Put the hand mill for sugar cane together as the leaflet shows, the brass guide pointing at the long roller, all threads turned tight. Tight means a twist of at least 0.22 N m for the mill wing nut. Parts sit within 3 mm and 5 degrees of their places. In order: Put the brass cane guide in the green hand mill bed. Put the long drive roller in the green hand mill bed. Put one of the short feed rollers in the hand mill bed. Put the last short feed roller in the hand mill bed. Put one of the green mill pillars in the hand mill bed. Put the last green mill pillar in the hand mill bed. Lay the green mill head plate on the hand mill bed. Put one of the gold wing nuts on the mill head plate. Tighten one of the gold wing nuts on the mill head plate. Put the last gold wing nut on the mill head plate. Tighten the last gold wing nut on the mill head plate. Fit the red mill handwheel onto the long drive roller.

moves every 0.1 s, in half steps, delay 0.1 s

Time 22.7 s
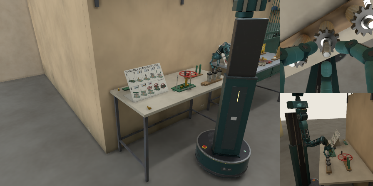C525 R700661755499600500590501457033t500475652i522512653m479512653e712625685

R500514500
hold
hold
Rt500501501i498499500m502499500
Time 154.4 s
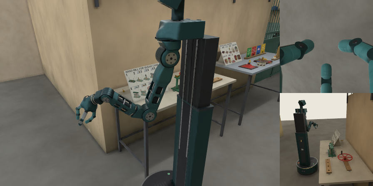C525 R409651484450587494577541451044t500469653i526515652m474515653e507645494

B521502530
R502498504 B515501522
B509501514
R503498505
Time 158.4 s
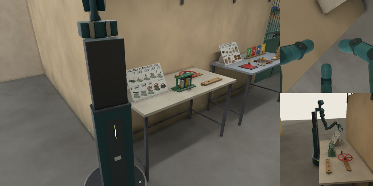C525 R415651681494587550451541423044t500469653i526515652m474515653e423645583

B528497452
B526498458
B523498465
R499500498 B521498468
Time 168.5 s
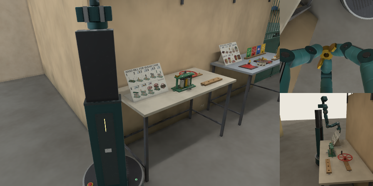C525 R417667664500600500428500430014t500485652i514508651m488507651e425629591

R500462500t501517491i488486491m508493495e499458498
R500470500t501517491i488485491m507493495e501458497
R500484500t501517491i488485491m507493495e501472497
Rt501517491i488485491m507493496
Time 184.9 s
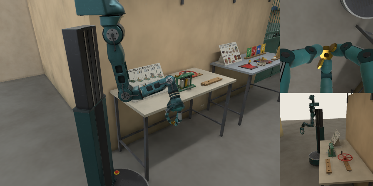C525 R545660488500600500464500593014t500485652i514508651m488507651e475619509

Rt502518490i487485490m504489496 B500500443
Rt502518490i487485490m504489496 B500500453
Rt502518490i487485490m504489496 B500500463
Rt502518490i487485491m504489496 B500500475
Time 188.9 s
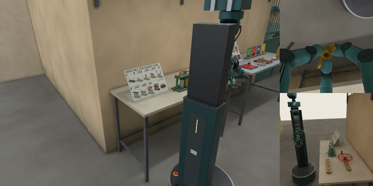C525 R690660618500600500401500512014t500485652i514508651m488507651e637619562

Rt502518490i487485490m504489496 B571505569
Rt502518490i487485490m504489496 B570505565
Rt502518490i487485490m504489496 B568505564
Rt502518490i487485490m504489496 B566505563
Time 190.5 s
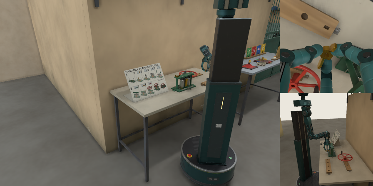C525 R667660735500600500416500446014t500485652i514508651m488507651e661619660

R501498497t502518490i487485490m504489495 B527500522
Rt502518490i487485490m504488495 B523500517
Rt502518490i487485490m504489496 B519500515
Rt502518490i487485490m504489496 B515500513
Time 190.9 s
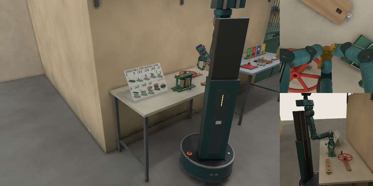C525 R660660746500600500420500440014t500485652i514508651m488507651e659619672

Rt502518490i487485490m504489496 B511500510
Rt502518490i487485490m504489496 B507500507
Rt502518490i487485490m504489496
Rt502518490i487485490m504489496
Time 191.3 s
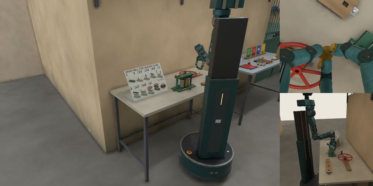C525 R658660750500600500421500439014t500485652i514508651m488507651e659619677

Rt502518490i487485490m504489496
R502500499t502518490i487485490m504489496
Rt502518490i487485490m504489496
Rt502518490i487485490m504489496
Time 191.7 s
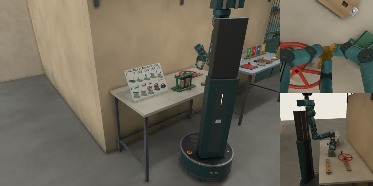C525 R658660750500600500421500439014t500485652i514508651m488507651e659619677

Rt502518490i487485490m504489496
Rt502518490i487485490m504489496
Rt502518490i487485490m504489496
Rt502518490i487485490m504489496
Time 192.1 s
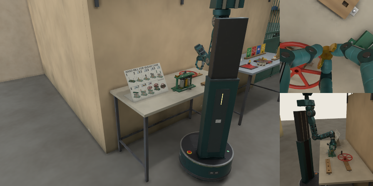C525 R658660750500600500421500438014t500485652i514508651m488507651e659619677

R497500499t502518490i487485490m504489496
R478494485500494500500t502518490i487485490m504489496
R455488468501488497500t502518490i487485490m504489496
R435482456501484497500t502518490i487485490m504489496
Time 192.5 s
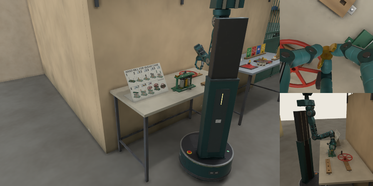C525 R654659748500600500423500436014t500485652i514508651m488507651e659619676

R427480449500480496500t502519489i486484489m505488495
R423480446500478496500t502520489i485483489m506487495
R423482446499478498500t502521488i482482487m509486493
R431482453499482498500t502521488i482482486m509486493
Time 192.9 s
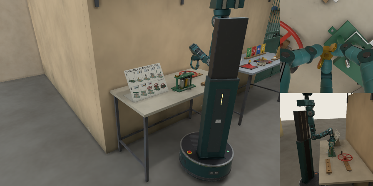C525 R639655737504600502434504425013t500485652i514508651m488507651e659620671

R439484460499484498500t502521488i482482486m509486493
R462490475t502521488i482482486m509486493
Rt502521488i482482486m508486493
R500500500498500501500t502521488i482482486m508486493
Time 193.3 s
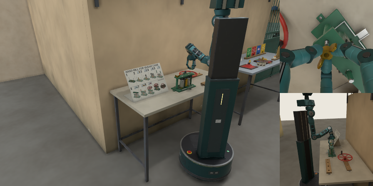C525 R628652729505600502441505420013t500485652i514508651m488507651e658620670

Rt502521488i482482486m508486493
Rt502521488i482481486m508486493
Rt502521488i482481486m508486493
R498504501501494502500t502521488i482481486m508486494
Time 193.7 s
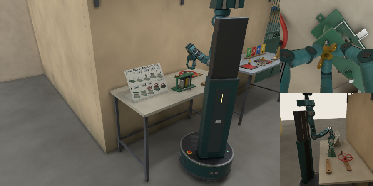C525 R629653730505600501441504420013t500485652i514508651m488507651e658620670

R498510501502482504500t502521488i482481486m508486494
R500516500502476504500t502521488i482481486m508486494
R502516499502476504500t502521488i482481486m508486493
R502514499502482504500t502521488i482481486m508486493
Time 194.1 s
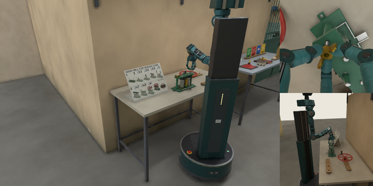C525 R628655730503600503452504413013t500485652i514508651m488507651e660620667

R502516499t502521488i482481486m508486493
R500516500t502521488i482481486m507486493
R500516500t502521488i482481486m507487493
R500516500t502521488i482481486m507487494
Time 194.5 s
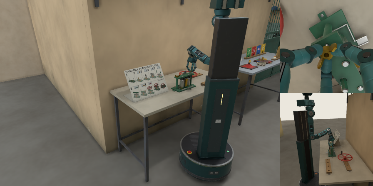C525 R628658730501600504457504410013t500485652i514508651m488507651e663620665

R500518500t502521488i482481486m507487494
R500514500t502521488i482481486m507487494
R500506500t502521488i482481486m507487494
Rt502521488i483481486m507487494
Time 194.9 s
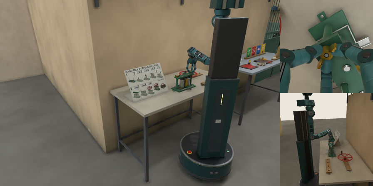C525 R628661730501600504456504410013t500485652i514508651m488507651e663620664

Rt502521488i483481486m507487494
Rt502521488i483481486m507487494
Rt501512494i489490493m504494497
R500500500t500501500i499499500m500499500
Rt500499500i501500500m499500500
Rt500499500i501501500m499501500
R503500501t500499499i502501500m498501500
R505498502t500498499i502501500m498501500
R508496502498498501500t500491499i508505500m492505500
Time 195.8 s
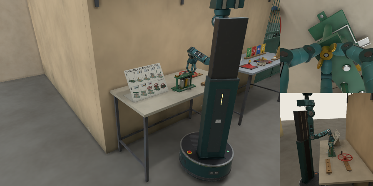C525 R628661730501600504456504410019t500482652i516509651m486508651e663620664

R508496502t500486500i515509500m485509500
R508496502497500499500t500485500i520511500m481511500
R507496501496500500500t500490501m489507501
R505496502496500502500i504502501m496502501
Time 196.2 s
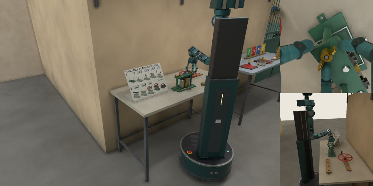C525 R630660730501600502457502410054t500466652i532519652m470517652e663620664

R505496502i497499501
R504496500498500501500
R506498499
R509500509
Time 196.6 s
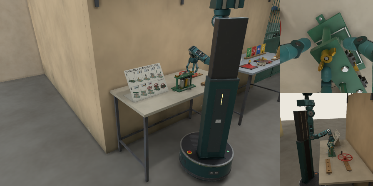C525 R631660730500600500457500410057t500464653i532519653m468518652e663620664

R514500522
R520500528
R527500524
R533500514
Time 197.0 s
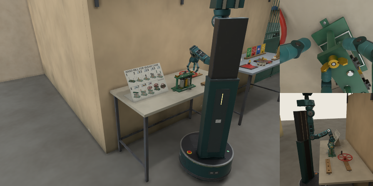C525 R635660734500600500457500410058t500464653i532518653m467519653e662620665

R535500501
R532500487m504498499
R527500474m505497499
R516502466m506496499
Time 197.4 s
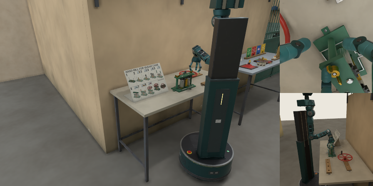C525 R641659734499600501457500410059t500464653i532518653m465520653e663620662

R502504458m506497499
R489500463m503498500
R477502470m501499500
R469504481
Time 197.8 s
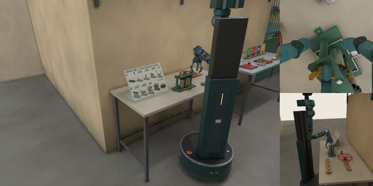C525 R641659728500600501456501410053t500464653i532518653m472516652e667619657

R464506492m496502501
R464504508m493504502
R470502523m492504502
R482500535m492504501
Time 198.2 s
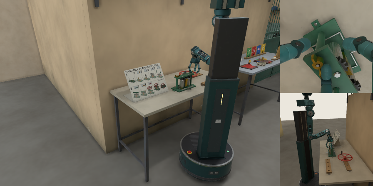C525 R634660727500600500457500410053t500464653i532518653m472516652e666619660

R498500538
R512500534m496502500
R523500526
R532500512
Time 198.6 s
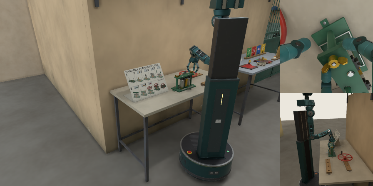C525 R634660734500600500457500410059t500464653i532518653m464521653e662620665

R534500500m503498500
R532500487m505497500
R528502476m507496500
R516502466m507496499
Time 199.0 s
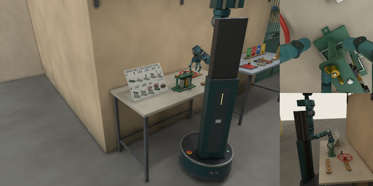C525 R641660734499600501457500410060t500464653i532518653m463521653e663620662

R503504455m507496499
R489502458m504498499
R477502467
R469504481
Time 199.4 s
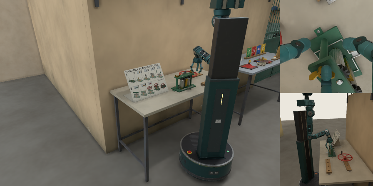C525 R641660728499600501456501410053t500464653i532518653m472516652e667619657

R463504495m497502501
R465504510m494503502
R472502524m493504502
R482500535m492505502
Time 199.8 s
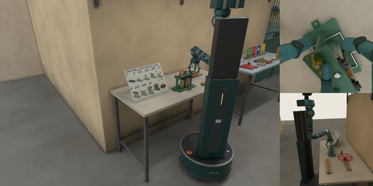C525 R635660727500600500457500410052t500464653i532518653m475515651e666619660

R495500541m492505502
R510502535
R524500528
R533500514
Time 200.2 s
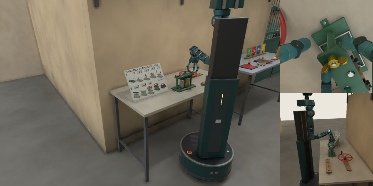C525 R634660734500600500457500410059t500464653i532518653m465520653e662620665

R536500499m502499500
R533500484m504497499
R525500475m506496499
R515502465m507496498
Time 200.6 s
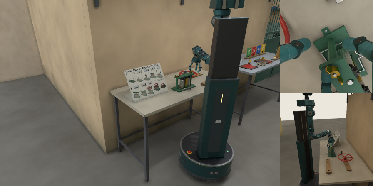C525 R641660734499600501457500410061t500464653i532518653m463521654e663620662

R504504457m507496499
R489502458m504498499
R476500468
R468504479
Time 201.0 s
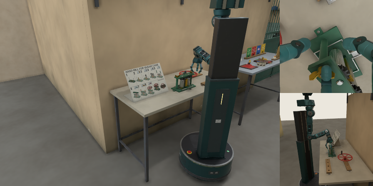C525 R641660728499600501456501410053t500464653i532518653m472516651e667619657

R463504495m497502501
R469504506m494503502
R481502506m493504502
Rm493504502
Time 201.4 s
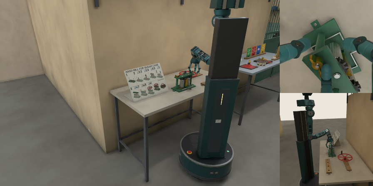C525 R635661726500600500457500410053t500464653i532518653m473516651e666619660

Rm494504502
Rm495503501
hold
hold
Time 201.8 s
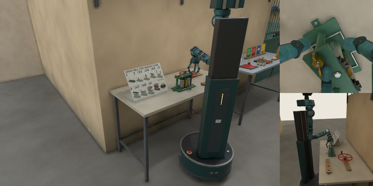C525 R634661727500600500457500410057t500464653i532518653m467519653e666619660

R499500503
hold
Rm499500500
Rm500500499
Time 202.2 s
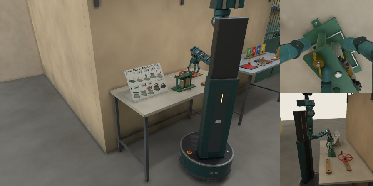C525 R634661727500600500457500410058t500464653i532518653m467519653e666619660

hold
R499500503m501500500
R493500513
R488500525m501499500
R495500532
R504500537
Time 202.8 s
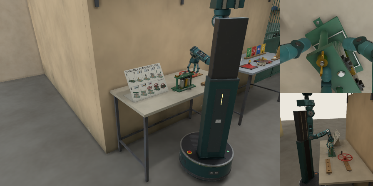C525 R633661729500600500457500410056t500464653i532518653m468518652e664620662

R515500531
R526502522m501499500
R534500509m502499500
R535500497m504498500
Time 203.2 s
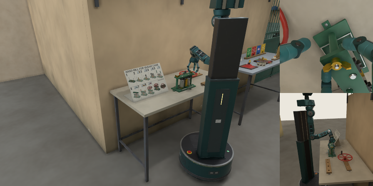C525 R636661735500600500457500410058t500464653i532518653m466520653e662620665

R530500484
R524500473m506497499
R514502467
R501502465m505497499
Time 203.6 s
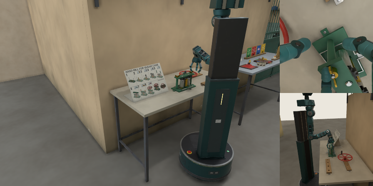C525 R642661733500600500457500410058t500464653i532518653m467519653e664619660

R488502466
R478502469
R471504480
R466504489m497502500
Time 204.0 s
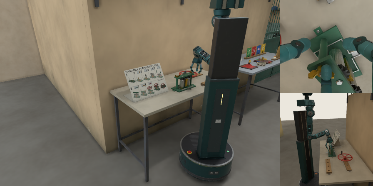C525 R640660728499600501456501410052t500464653i532518653m474515652e667619657

R465506503m494504501
R468506513m490506503
R476504527m485509505
R486506537m481511506
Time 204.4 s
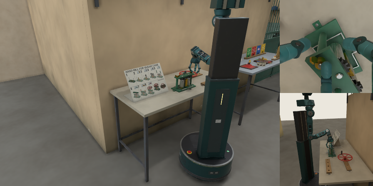C525 R635660728500600500457500410046t500464653i532518653m482510647e665619661

R495506546m478513507
R505506554m475514507
R510508556m474515507
R496508518497500499500t500501500i499499500m476514507
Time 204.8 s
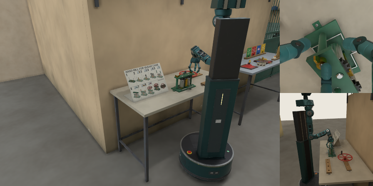C525 R636660729500600497459498409050t500464653i532518653m477514648e663620663

R489508517m479512506
Rm479512505
hold
hold
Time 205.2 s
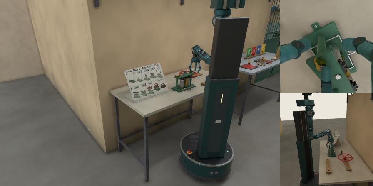C525 R638659729500600494462495408054t500465653i531518653m470517651e664619662

Rm480512504
R490512519501504497500
R491510516
hold
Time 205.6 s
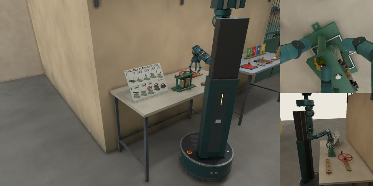C525 R638659729500600495461495408054t500465653i531518652m470517652e664620662

R489508513
R491508512
R492508511
R491506509
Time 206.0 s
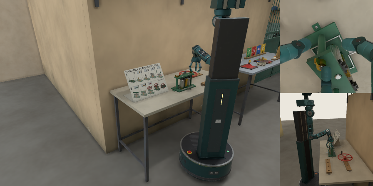C525 R638659729500600496461496408055t500465653i531518652m469518653e664620662

R491506509
R490506508t500499500i501500500
R494502506
R493494504m487508501
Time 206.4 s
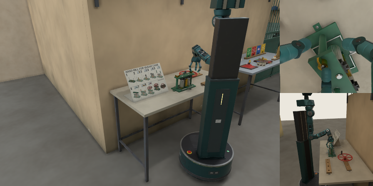C525 R638658729500600496460496408059t500465653i531518652m464521654e664620662

R492488502m488507501
R492486502m491505500
R492490514503504501500m494503499
R489494526504506500500m498501499
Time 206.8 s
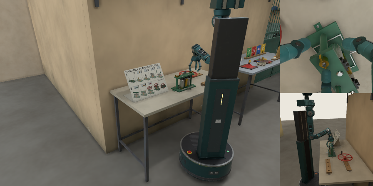C525 R638656730500600496460497409064t500464653i531518653m459524655e663620663

R490498533506506499500m504498499
R493498529506506499500m511494498
R498498517m511494498
hold
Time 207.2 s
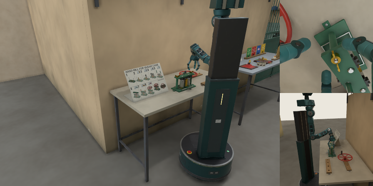C525 R636655736500600500456500410062t500464653i531518653m461523654e661620667

R500500500
Rm502499500
hold
hold
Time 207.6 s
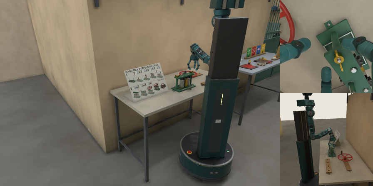C525 R636655737501600501455501411056t500464653i531518653m468518653e660620668

R499500498
hold
R501502497
R499502498
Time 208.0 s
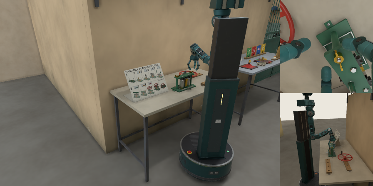C525 R636655736501600501455501411056t500464653i531518653m469518653e660620668

hold
hold
R504510498500498500500
R509518495498496501500
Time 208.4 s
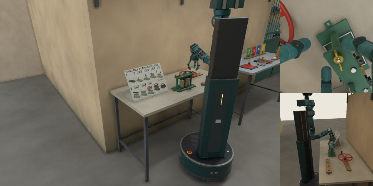C525 R636655736501600501456501410056t500464653i531518653m469518653e660620667

R509524495
R508526498
R509518500
R513506500
